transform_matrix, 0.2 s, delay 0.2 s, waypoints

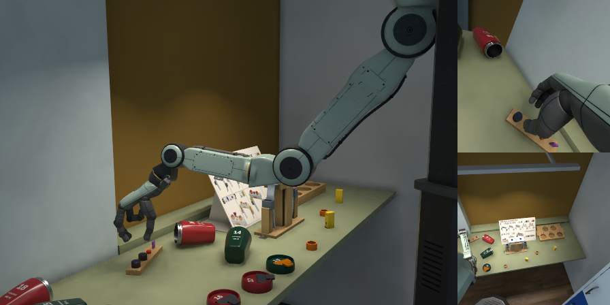R 566 520 891, 0 -2 -100, 54 84 -2, 39, tips 19 27 148, 30 86 150, 8 85 150, -13 48 80. Base. Camera -663 826 1327, 89 -44 -16, -44 -90 -1
matrix: -0.845 0.535 -0.003 0.566 0.535 0.844 -0.016 0.520 -0.006 -0.015 -1.000 0.891; gripper: 0.039; thumb: 0.019 0.027 0.148; index: 0.030 0.086 0.150; middle: 0.008 0.085 0.150; ring: -0.013 0.048 0.080
base: 0.000 0.000 0.000

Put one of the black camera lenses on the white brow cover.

matrix: -0.863 0.506 0.001 0.566 0.506 0.863 0.001 0.527 0.000 0.001 -1.000 0.847; thumb: 0.020 0.027 0.148
